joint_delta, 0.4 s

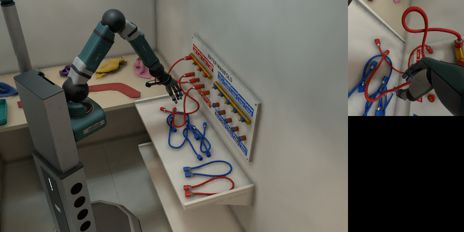R joints 12 33 119 -9 -47, 572 -125 964, 6 -46 -89, 90 40 -15, 33, tips 15 22 125, 21 71 126, 4 71 126. Torso joints 718. Base. Camera -600 -1247 2046, 58 56 -59, 70 -72 0

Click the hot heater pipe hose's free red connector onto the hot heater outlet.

R509597564286824501t500500500i500501500m500501500 B500500500
